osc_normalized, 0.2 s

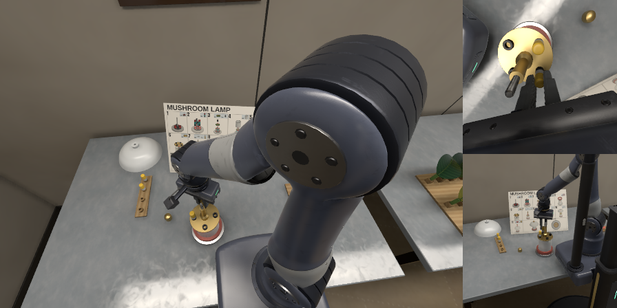R 279 203 165, -1 0 -100, 50 87 -1, 14. Base. Head -7 53. Camera 14 145 750, 60 -7 -80, -12 -99 0

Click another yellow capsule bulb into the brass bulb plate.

[0.000, -0.003, -0.031, 0.000, 0.000, 0.000, 1.00, 0.000, 0.000, 0.000, 0.000, 0.000]
